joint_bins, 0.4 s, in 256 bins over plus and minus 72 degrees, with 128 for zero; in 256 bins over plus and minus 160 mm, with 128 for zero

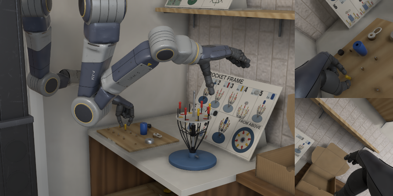R joints -74 15 135 137 45 -78 -46, 380 -359 377, 57 -10 -82, 81 -13 58, 96, tips 15 -12 123, 21 106 124, 4 106 125, -13 107 122, -28 104 102. L joints 49 22 -35 60 36 -48 -41, 529 337 42, 0 0 -100, -98 21 0, 7, tips 15 -31 124, 16 -62 125, 6 -43 74, -10 -40 66, -22 -39 59. Torso joints 716. Base. Camera -487 -1110 597, 60 76 -24, 78 -62 0

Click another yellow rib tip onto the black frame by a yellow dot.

128 128 128 128 128 128 128 255 128 128 128 128 128 128 128 128 128 128 128 128 128 128 128 127 128 128 126 129 130 127 0 128 123 128 128 133 128 128 128 128 128 128 128 128 128 128 128 128 128 128
